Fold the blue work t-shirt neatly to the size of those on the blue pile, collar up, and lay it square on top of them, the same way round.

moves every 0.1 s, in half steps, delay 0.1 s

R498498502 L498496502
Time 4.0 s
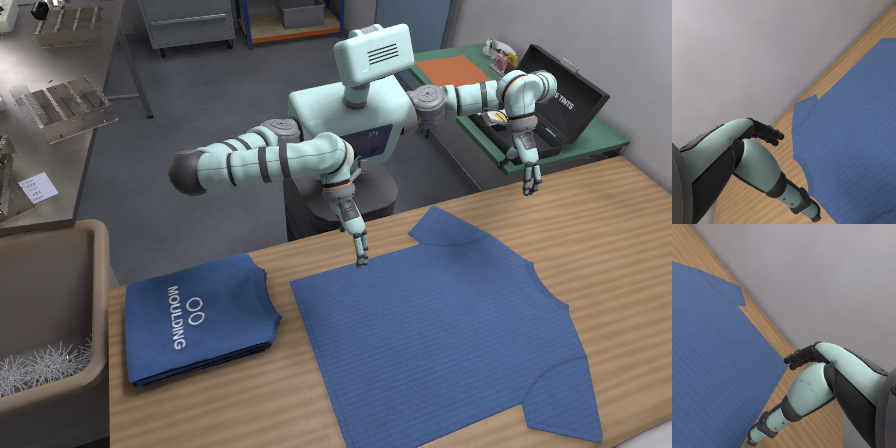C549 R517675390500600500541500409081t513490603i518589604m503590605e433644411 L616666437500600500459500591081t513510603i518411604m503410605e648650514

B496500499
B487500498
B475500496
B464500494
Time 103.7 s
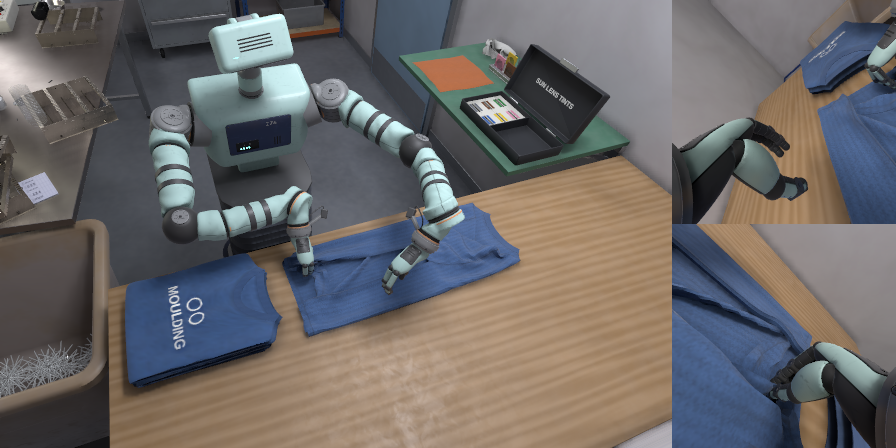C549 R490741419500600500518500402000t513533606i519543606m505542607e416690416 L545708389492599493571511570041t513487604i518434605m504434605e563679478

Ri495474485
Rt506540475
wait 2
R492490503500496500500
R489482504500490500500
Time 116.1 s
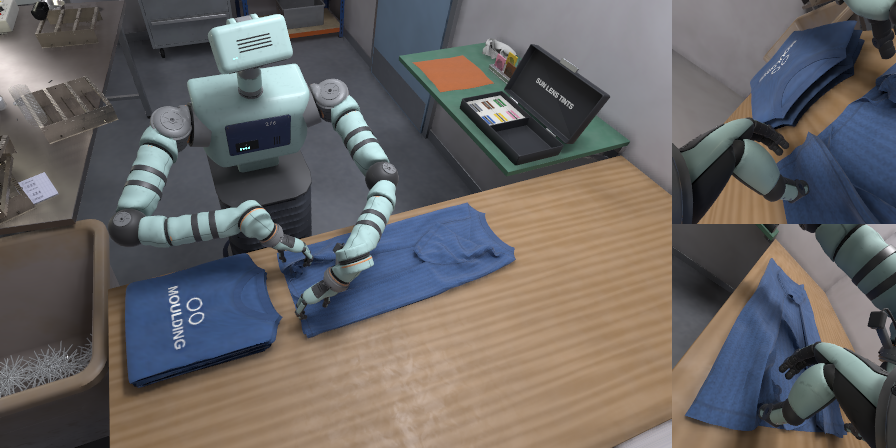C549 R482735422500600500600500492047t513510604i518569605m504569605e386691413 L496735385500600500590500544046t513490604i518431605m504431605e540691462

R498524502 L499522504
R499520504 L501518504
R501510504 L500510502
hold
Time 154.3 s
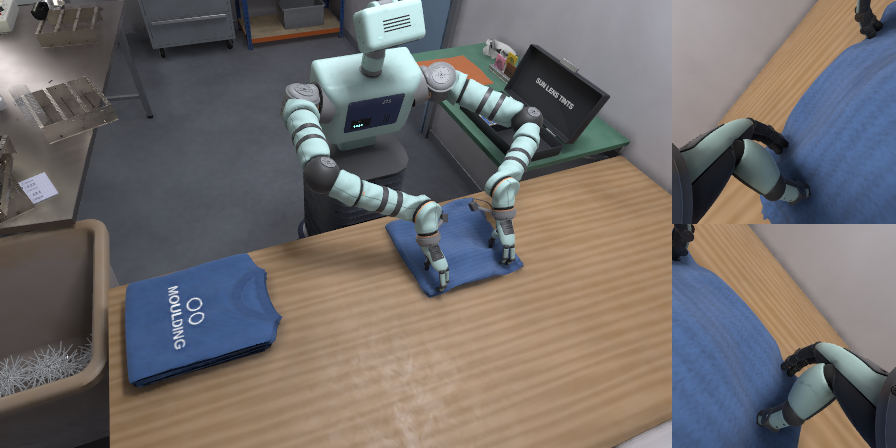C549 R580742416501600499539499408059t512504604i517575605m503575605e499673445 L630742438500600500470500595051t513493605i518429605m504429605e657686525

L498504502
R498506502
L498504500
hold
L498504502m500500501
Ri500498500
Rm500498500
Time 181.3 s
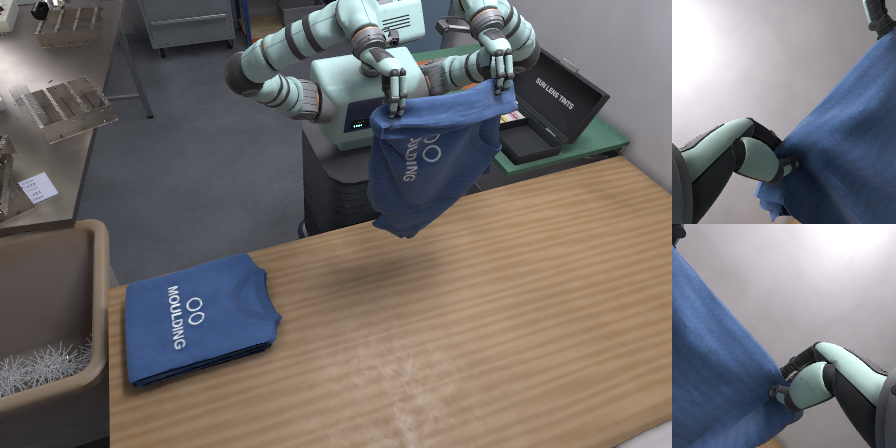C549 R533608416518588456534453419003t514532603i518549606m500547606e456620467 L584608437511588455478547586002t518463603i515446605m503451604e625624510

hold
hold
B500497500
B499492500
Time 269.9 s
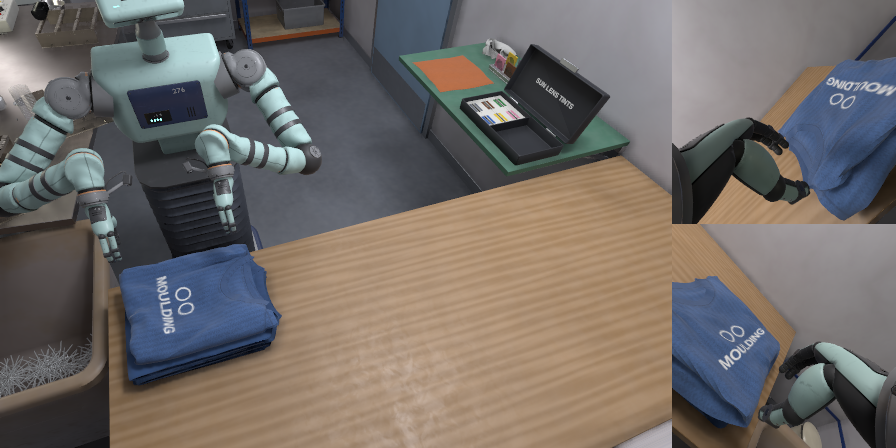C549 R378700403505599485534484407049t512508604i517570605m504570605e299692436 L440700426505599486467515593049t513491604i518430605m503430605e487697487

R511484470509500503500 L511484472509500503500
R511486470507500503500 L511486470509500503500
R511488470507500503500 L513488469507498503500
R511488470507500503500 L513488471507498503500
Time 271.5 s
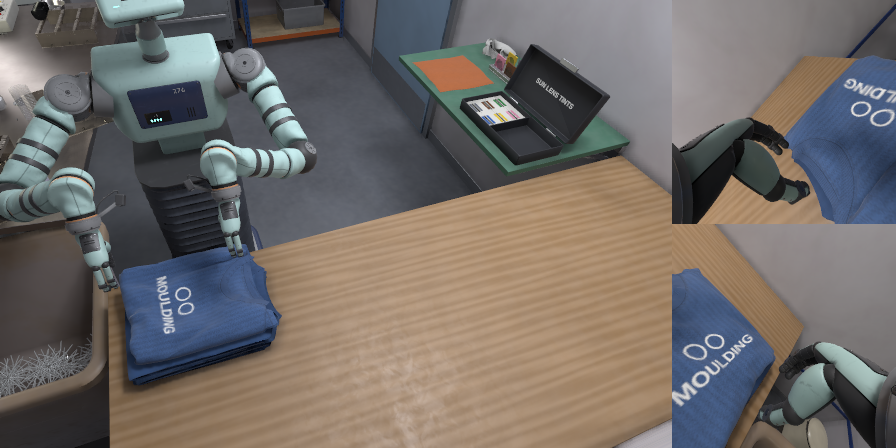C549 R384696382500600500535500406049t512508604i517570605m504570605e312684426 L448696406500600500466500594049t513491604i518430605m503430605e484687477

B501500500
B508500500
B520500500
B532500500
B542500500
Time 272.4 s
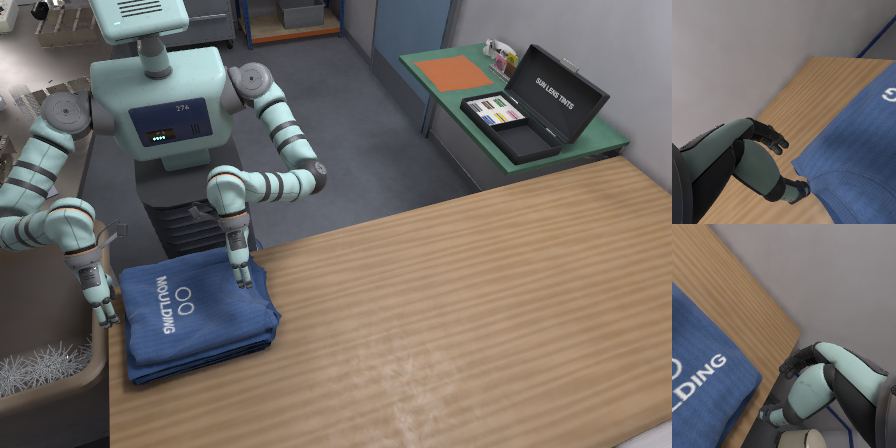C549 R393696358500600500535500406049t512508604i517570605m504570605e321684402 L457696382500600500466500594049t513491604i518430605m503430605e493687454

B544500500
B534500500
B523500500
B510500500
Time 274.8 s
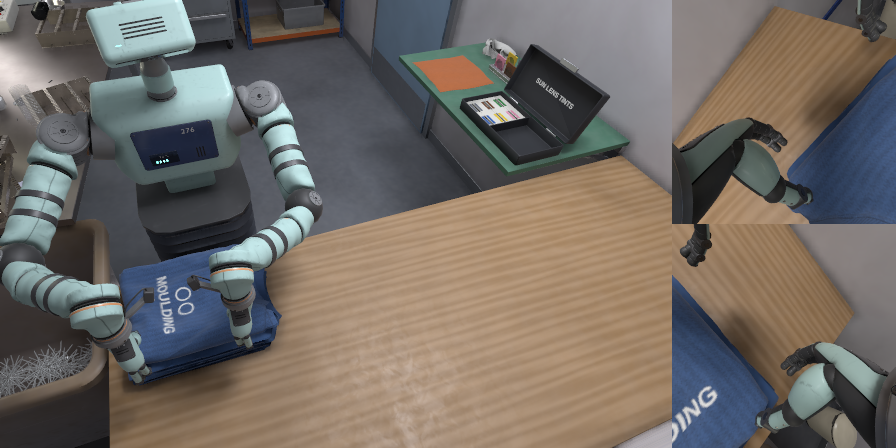C549 R409709343480587546534550420061t512503604i517576605m504576605e346677376 L457709360485587548474450583061t513498604i518424605m503424605e489680424

R507508505511500504500 L494508503511502504500
R505506505509498504500 L496506503509502503500
L498502502504500501500
hold
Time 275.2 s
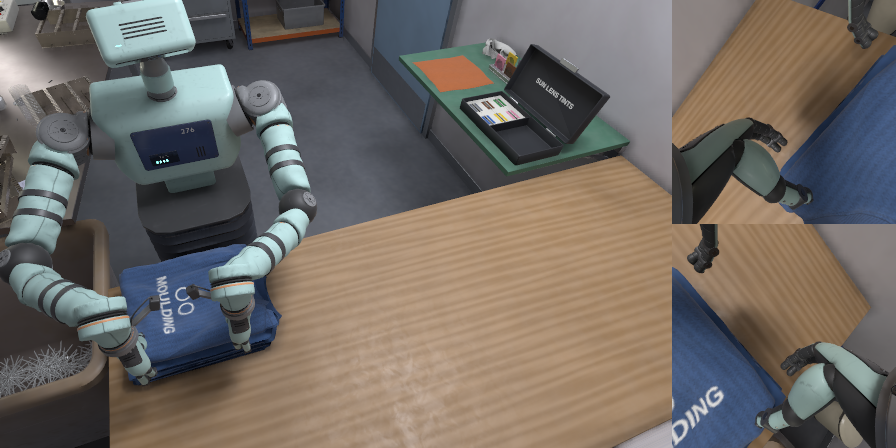C549 R410712343477582553532558425061t512503604i517576605m504576605e350677376 L456712360483582555476442578061t513498604i518424605m503424605e485679422

R500496502500500500500
hold
hold
R499500504502500502500 L500500502502500502500
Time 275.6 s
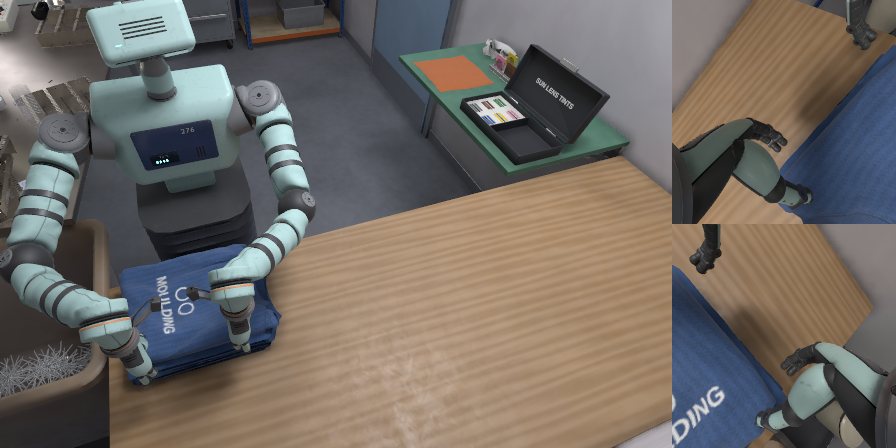C549 R410712343477581553532558426061t512503604i517576605m504576605e351677376 L455712360483581556476442578061t513498604i518424605m503424605e485679422

R499504504504500501500 L500502502506500501500
R501506504507500503500 L501504504506500501500
R501506506507502503500 L501508504507500503500
R499508508507502503500 L503510504509500503500
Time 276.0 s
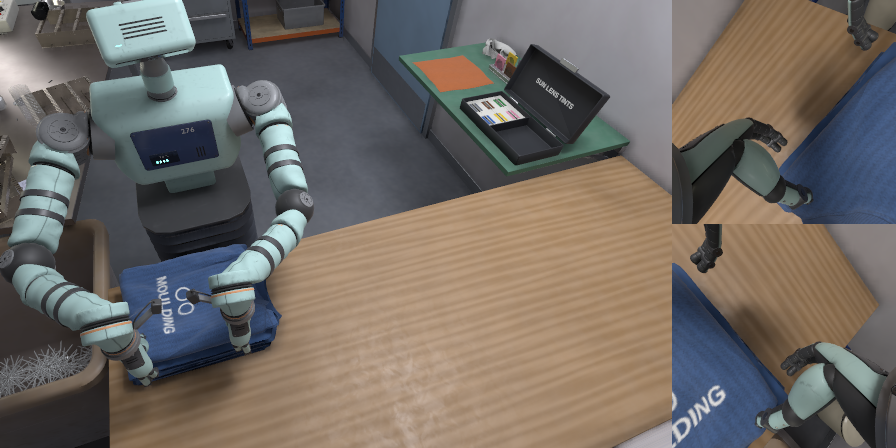C549 R410713344475579556531561428061t512503604i517576605m504576605e352677376 L456713360482579558476439576061t513498604i518424605m503424605e484678421

R497510509509500503500 L501510504509500503500
R499512508509500504500 L501510504509500503500
R499512508509500504500 L501512504509500503500
R497512509507500503500 L501512504509500503500
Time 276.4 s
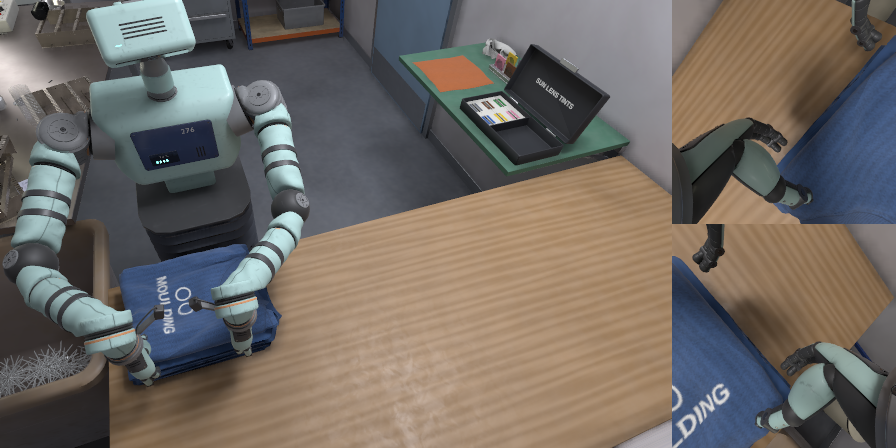C549 R410716345474575561529567431061t512503604i517576605m504576605e354677376 L456716360480574564478433571061t513498604i518424605m503424605e481677420

R496512511507500503500 L499512506507500503500e489490494
R496512513507500503500e513512506 L499512508506500501500e493492495
R498512513507500503500 L500512510506500501500
R498512511505500503500 L496510511505500503500
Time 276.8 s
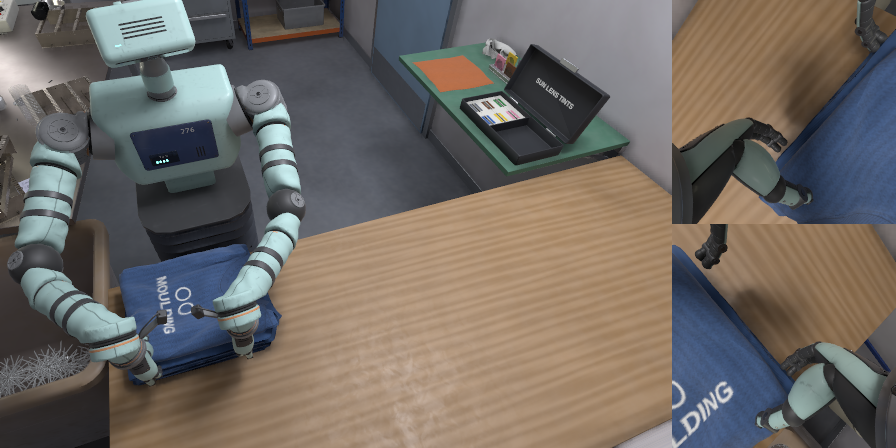C549 R410719347472570565528571435061t512503604i517576605m504576605e355678376 L456719361479570568479429567061t513498604i518424605m503424605e479676419

R497510509504500501500 L496508511502500502500
R498508511504500501500 L498506513502500502500
R498504511 L498504513502500502500
R497502507 L499502508
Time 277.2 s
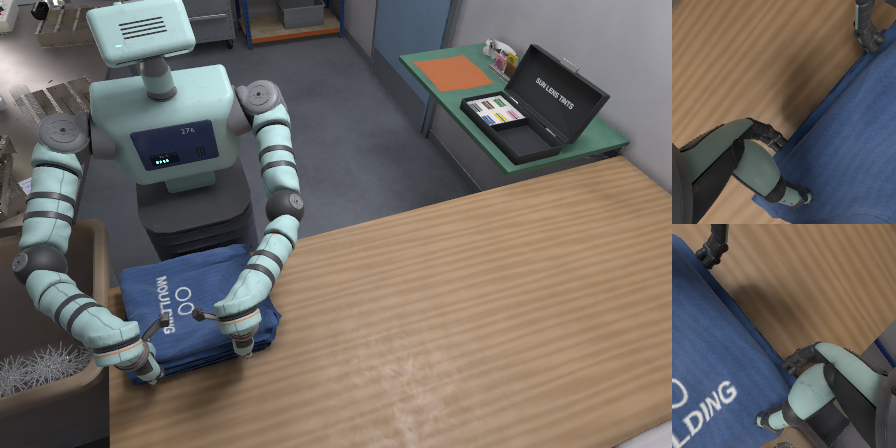C549 R409722348471567568527574438061t512503604i517576605m504576605e356680377 L455722362478568570480426565061t513498604i518424605m503424605e479678419

hold
hold
hold
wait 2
Ri501501500 L499496506
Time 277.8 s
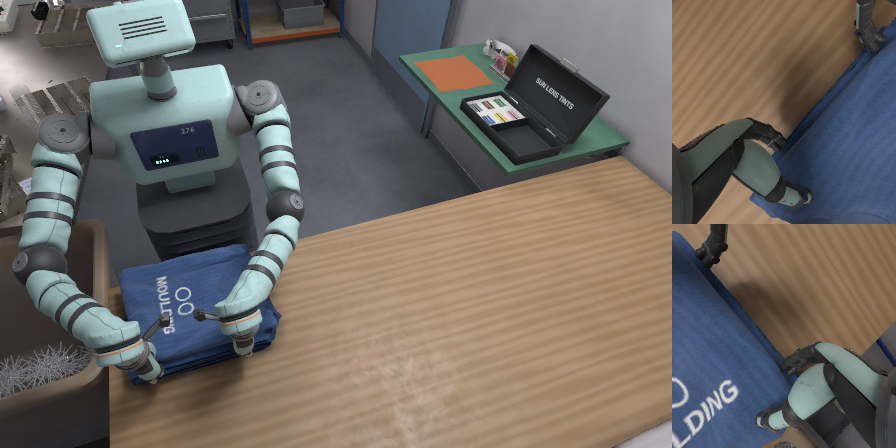C549 R409723349471567568526574438061t512503604i517576605m504576605e355681377 L455723363478567571480426564061t513498604i518424605m503424605e479678419

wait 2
Ri500502500
hold
Rt500503500i500498500m500497500 Lt500496500i500504500m500503500
Rt500505500i500496500m500495500 Lt500494500i500507500m500505500
Rt500505500i500495500m500495500 Lt500494500m500505500
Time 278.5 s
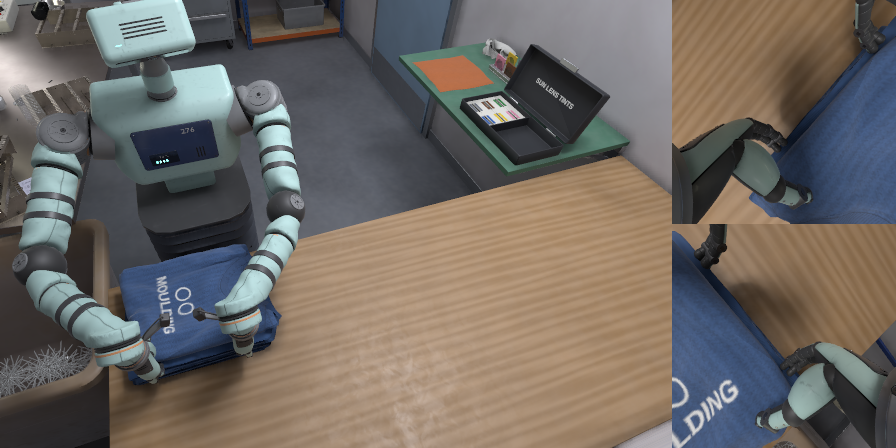C549 R409723349471567568526574438059t512504604i518575605m504575605e355681377 L455723363478567571480426564058t513496604i518426605m503425605e479678419

Rt500505500i500495500m500495500 Lt500494500i500506500m500505500
Rt500505500i500495500m500495500 Lt500495500i500506500m500505500
Rt500505500i500495500m500495500 Lt500495500m500505500
Rt500505500i500495500m500495500 Lt500496500i500505500m500505500
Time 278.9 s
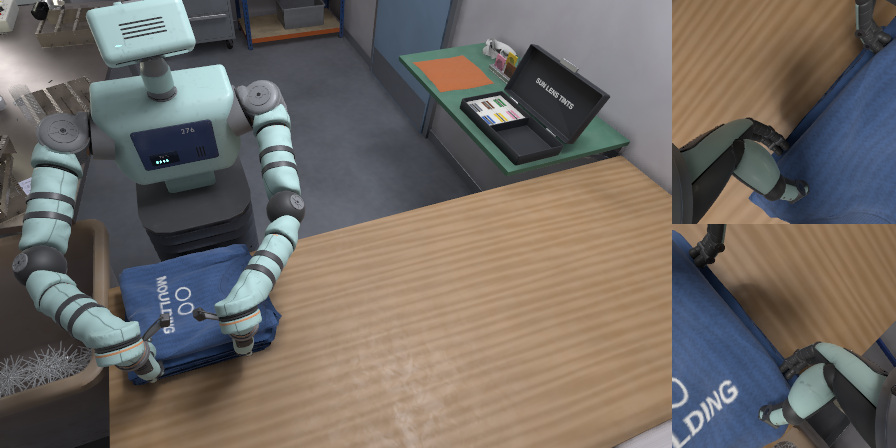C549 R409723349471567568526574438047t513509604i518569605m504569605e355681377 L455723363478567571480426564044t513490604i517434605m503431605e479678419

Rt500504500i500495500m500495500 Lt500496500i500505500m500505500
Rt500504500i500495500m500495500 Lt500496500m500505500
Rt500504500i500495500m500495500 Lt500496500i500504500m500505500
Rt500504500i500495500m500495500 Lt500496500i500504500m500505500
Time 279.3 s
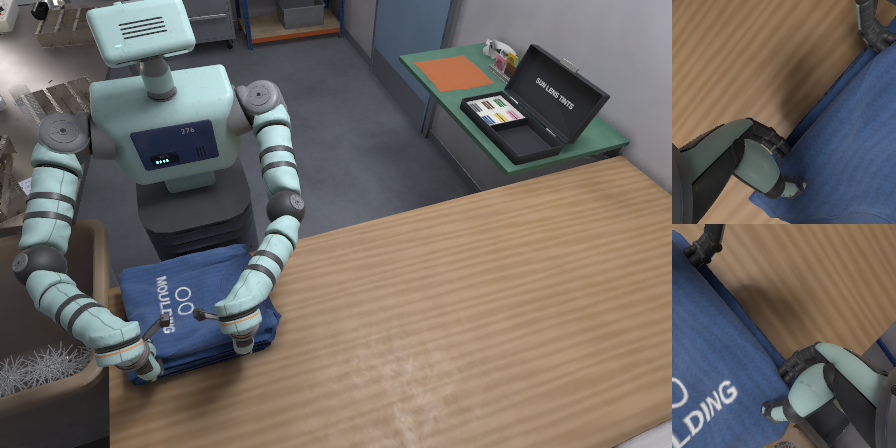C549 R409723349471567568526574438037t513514604i518563605m504563605e355681377 L455723363478567571480426564034t513485604i517439605m503437605e479678419

Rt500504500i500495500m500495500 Lt500496500i500504500m500505500
Rt500504500i500495500m500495500 Lt500496500i500504500m500505500
Rt500504500i500495500m500495500 Lt500496500i500504500m500505500
Rt500504500i500494500m500495500 Lt500496500i500504500m500505500
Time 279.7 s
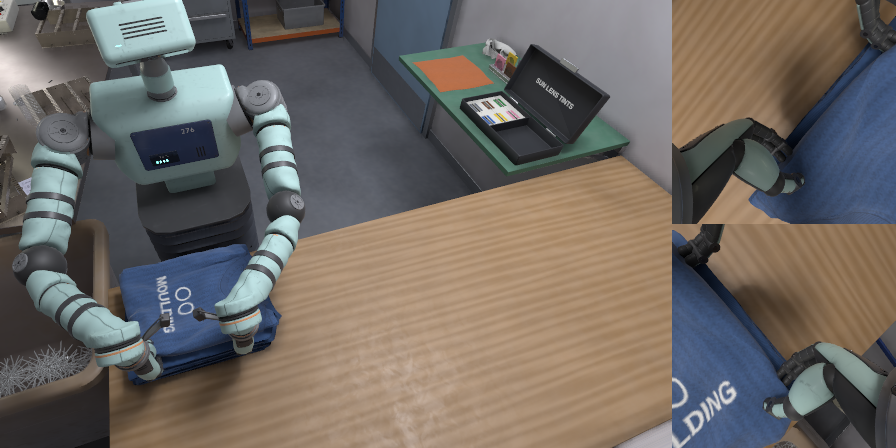C549 R409723349471567568526574438026t513519604i518557605m504557605e355681377 L455723363478567571480426564025t513481604i517444605m503443605e479678419

Rt500504500i500494500m500495500 Lt500496500i500504500m500505500
Rt500505500i500494500m500495500 Lt500496500i500504500m500505500
Rt500505500i500494500m500495500 Lt500496500i500504500m500505500
Rt500505500i500494500m500495500 Lt500496500i500504500m500505500
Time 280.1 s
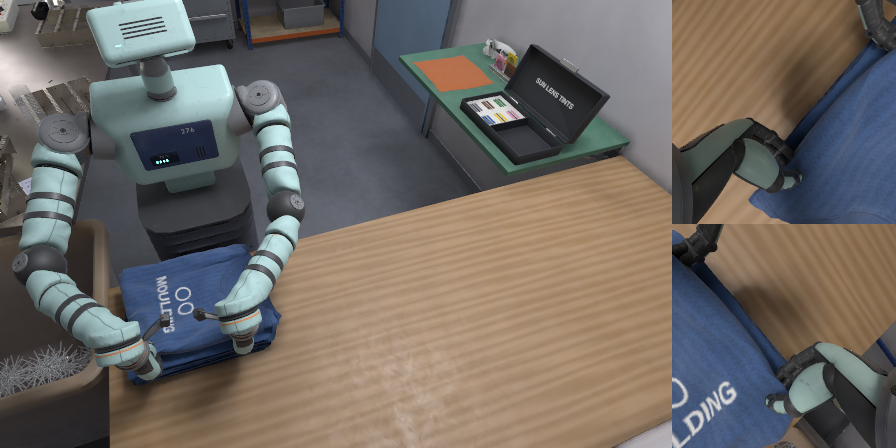C549 R409723349471567568526574438015t513523605i518551606m504551605e355681377 L455723363478567571480426564015t513476604i517448605m503449605e479678419

Rt500505500i500494500m500495500 Lt500495500i500504500m500505500
Rt500505500i500493500m500495500 Lt500495500i500504500m500505500
Rt500505500i500493499m500495500 Lt500495500i500504500m500505500
Rt500506500i500492498m500495500 Lt500495500i500505500m500506500
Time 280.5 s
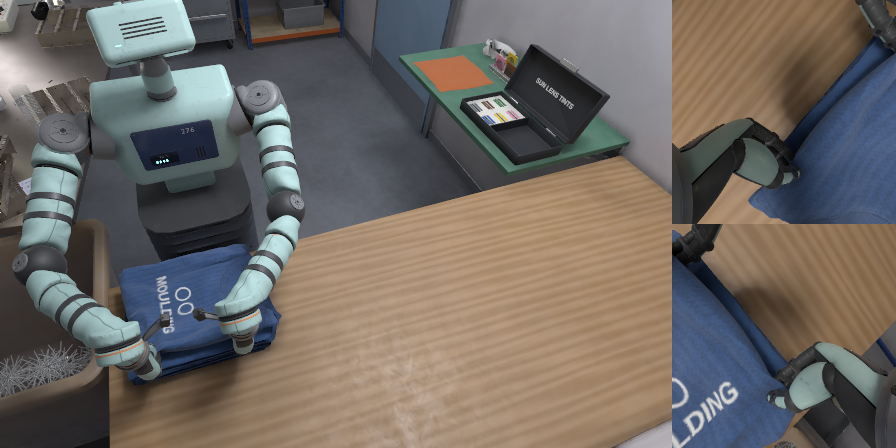C549 R409723349471567568526574438006t513527605i518545606m504546606e355681377 L455723363478567571480426564005t513471605i517453605m503455606e479678419

Rt500507499m500494499 Lt500495500i500505500m500506500
Rt500503499m500494499 Lt500494499i500506499m500506499
Rt501513496i498492497m500495498 Lt500493499i500506498
Rt502528489i496483492m500491495 Lt500490497i500506498m501504498
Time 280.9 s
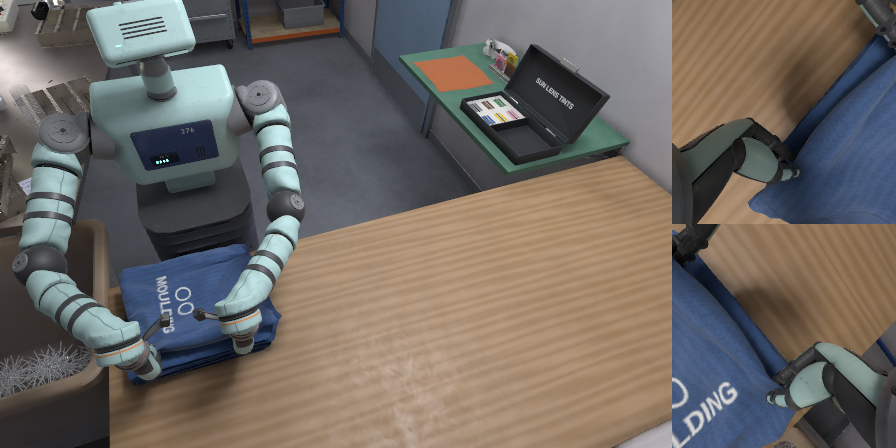C549 R409723349471567568526574438004t513526606i519543606m504542606e355681377 L455723363478567571480426564000t513470605i518456606m503459606e479678419

Rt505540480i495475486m501488492 Lt502476490i498515494m501509495
Rt506542476i495473484m502486491 Lt504463480i497523488m502513492
Rt506542476i495473483 Lt505460476i496526485m502515490
hold
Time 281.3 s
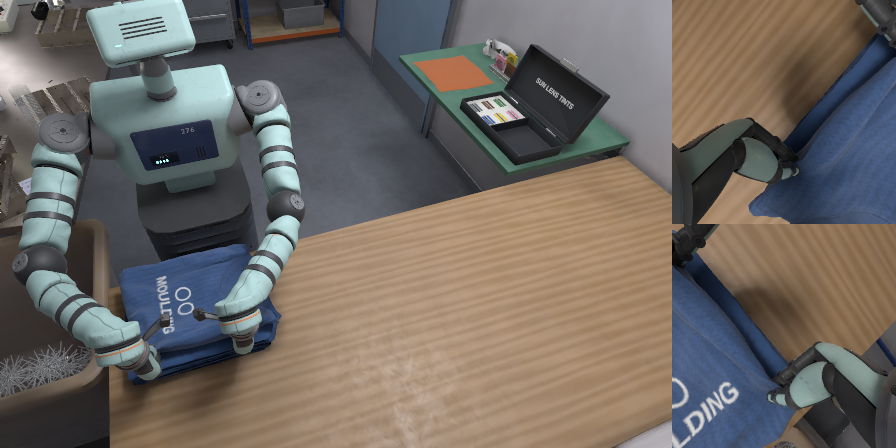C549 R409723349471567568526574438002t513528606i518542606m502542606e355681377 L455723363478567571480426564000t513468605i519458605m503461606e479678419

Ri495472483 L501498506t506460476
R499498504 L499500506i496526484m502514491
R499500506 L499500506t506461476
R499500506 L499500506
R499500504 L499500506
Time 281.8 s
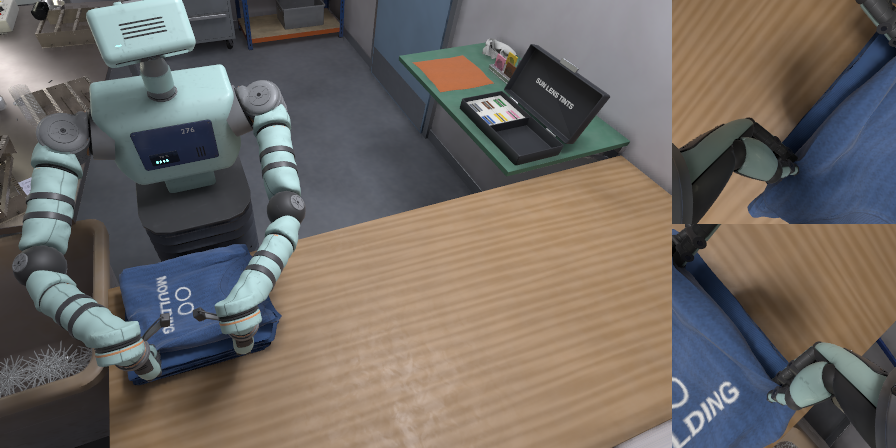C549 R409723349471567568526574438002t513528605i518543606m502542606e355681377 L455723363478567571480426564000t513467605i518458606m503460606e479679420

R499500504 L499500506
R499500506 L499500506
R499502506 L499500506
L499500506
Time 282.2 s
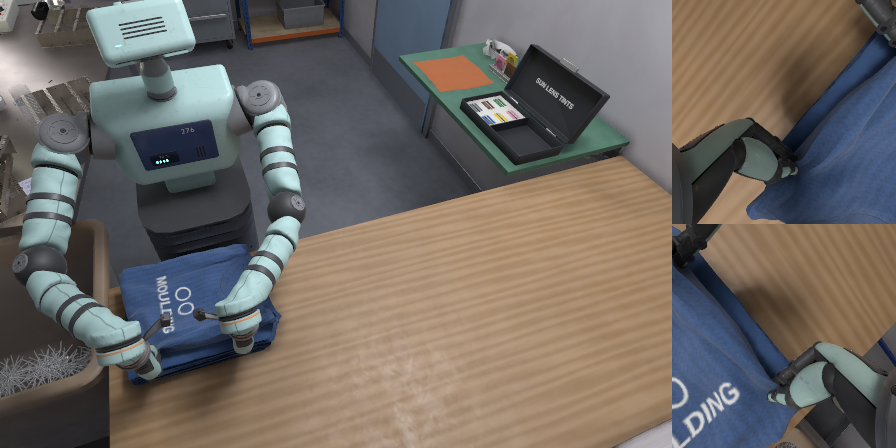C549 R409724350471567568526574438002t513528605i518543606m502542606e355681377 L454724364478567571480426564000t513467605i518458606m503460606e479680420

R499500504 L501500506502498500500
R499500504 L501500506
R499502506 L499500506
R499502506 L499502508
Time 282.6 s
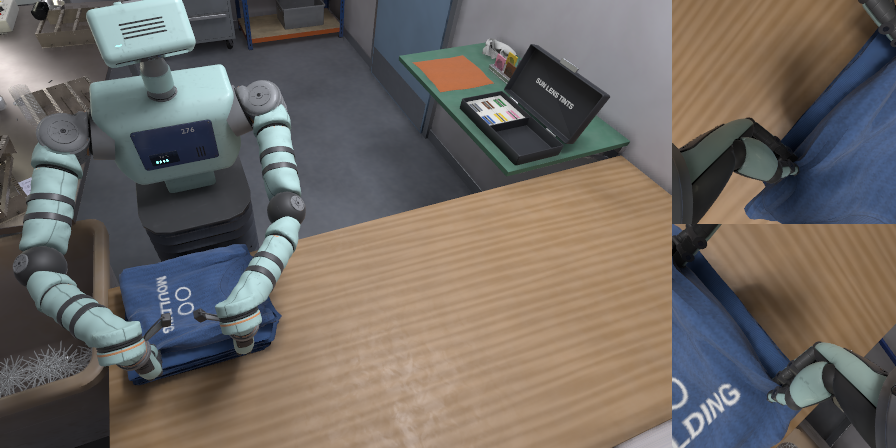C549 R409725350471567568526574438002t513528605i518543606m502542606e354682378 L454725364477566571480425563000t513467605i518458606m503460606e479680420

R499500504 L499502508
R499500504 L499500506
R499502506 L499500506
R499502506500498500500 L499500506
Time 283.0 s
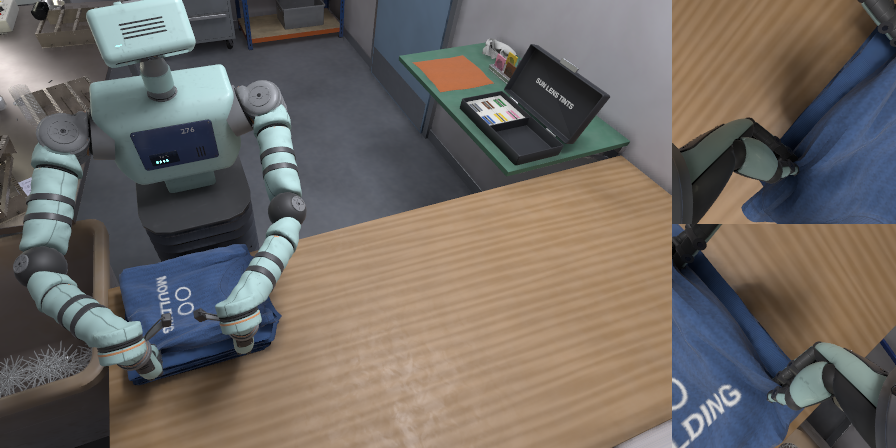C549 R408726350471567568526574438002t513528605i518543606m502542606e354682378 L454726365477566571480425563000t513467605i518458606m503460606e479681421

R499500504 L499500506
R499500504 L499502506
R499502506
R499502506 L499500506
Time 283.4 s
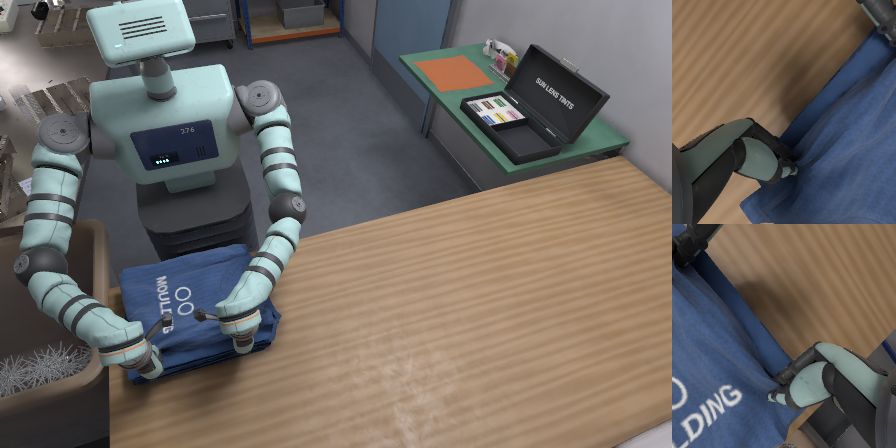C549 R408726351470567568527574439002t513528605i518543606m502542606e354683378 L454727365477566571480425563000t513467605i518458606m503460606e480681421

L499502506
R499500504
hold
hold
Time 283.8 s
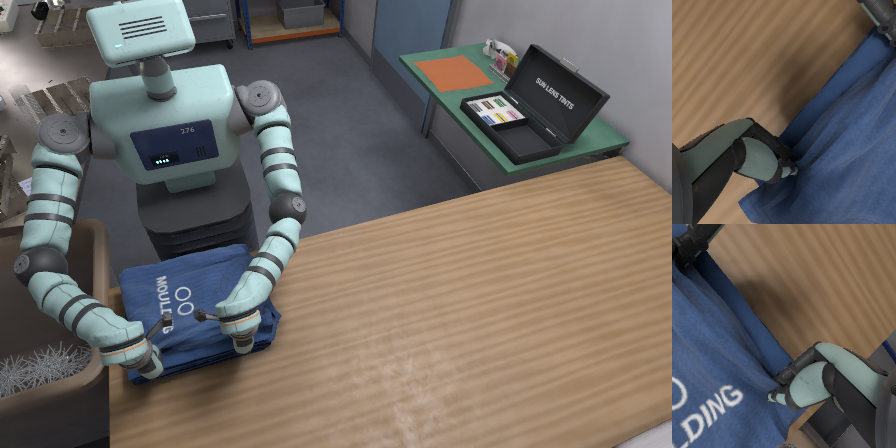C549 R408727351470567568527574439002t513528605i518543606m502542606e354683378 L454727366477566571480425563000t513468605i518458606m503460606e480682421

hold
hold
hold
hold
hold
hold
hold
hold
hold
hold
hold
hold
hold
hold
hold
L501498504
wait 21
R500498502 L500496502
L502496502
R502496500500502500500 L502496500
R502494498 L504494497
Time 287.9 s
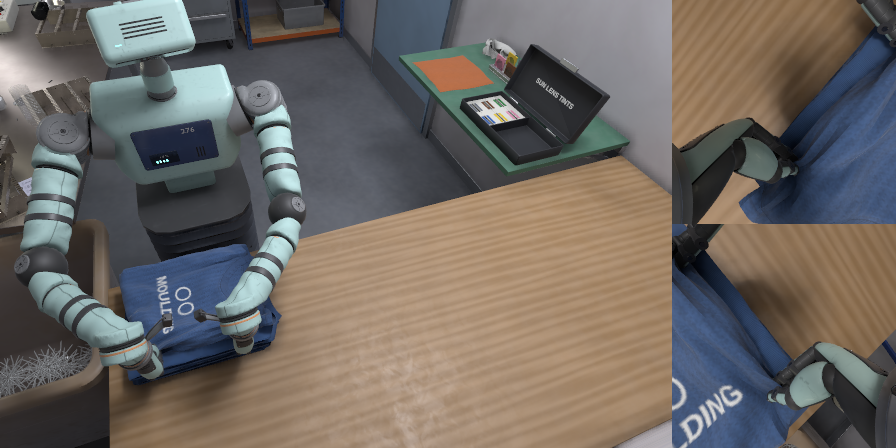C549 R408727351470567568527574439002t513528605i518543606m502542606e354683378 L454727365477566571480425563000t513467605i518458606m503460606e479682421

R503494495 L504492497498500498500
R503496493 L503494495
R503496493 L503494495
R503496493500500500500 L503494495
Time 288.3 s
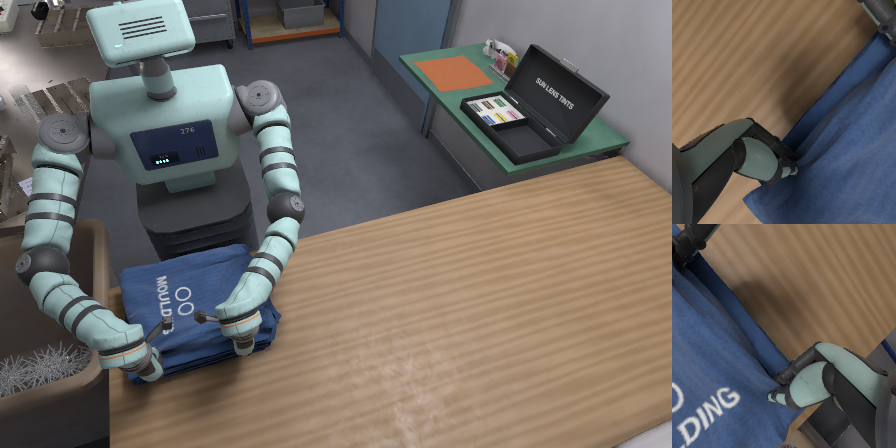C549 R409726349471567568526575439002t513528605i518543606m502542606e356682378 L455726364478567571479426564000t513467605i518458606m503460606e478680420

R503496493 L503496495
R503496493 L503496495
R505496493 L505496495
R505496493 L505496495
